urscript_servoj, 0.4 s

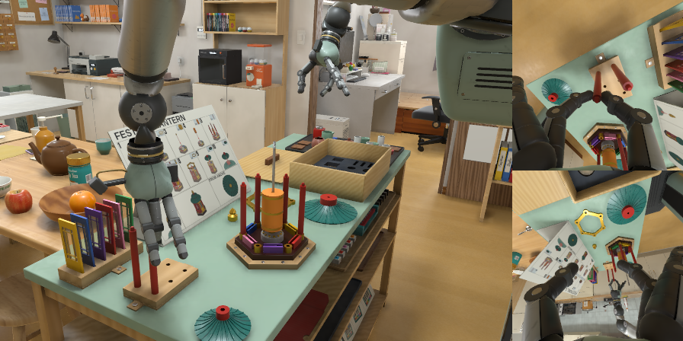R joints 124 76 -124 97 -70 32 -50, 503 -395 1127, 11 48 -87, -97 24 1, 59, tips 0 -39 145, 23 102 130, 0 37 146, -23 102 129. L joints 99 39 -125 91 -62 6 -71, 554 279 942, 0 2 -100, 84 -54 -1, 9, tips 0 13 145, 23 -102 130, 0 -13 146, -23 -102 130. Torso joints 845. Base. Camera 78 792 1310, 43 -84 -33, -89 -46 1
servoj([2.1661, 1.3229, -2.1600, 1.6950, -1.2277, 0.5632, -0.8800]) # right
rq_move(136) # right
set_thumb([0.000, -0.039, 0.145]) # right
set_index([0.023, 0.102, 0.130]) # right
set_middle([0.000, 0.037, 0.146]) # right
set_ring([-0.023, 0.102, 0.129]) # right
servoj([1.7233, 0.6780, -2.1730, 1.5886, -1.0751, 0.0965, -1.2339]) # left
rq_move(237) # left
set_thumb([0.000, 0.013, 0.145]) # left
set_index([0.023, -0.102, 0.130]) # left
set_middle([0.000, -0.013, 0.146]) # left
set_ring([-0.023, -0.102, 0.130]) # left
set_torso([0.845])
set_base([0.000, 0.000, 0.0000])

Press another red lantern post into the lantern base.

set_ring([-0.023, 0.102, 0.130]) # right
servoj([1.7292, 0.6783, -2.1711, 1.5918, -1.0812, 0.0997, -1.2319]) # left
rq_move(255) # left
set_thumb([0.000, -0.013, 0.129]) # left
set_index([0.023, -0.092, 0.138]) # left
set_middle([0.000, 0.026, 0.120]) # left
set_ring([-0.023, -0.091, 0.139]) # left
set_base([0.000, 0.000, -0.0005])
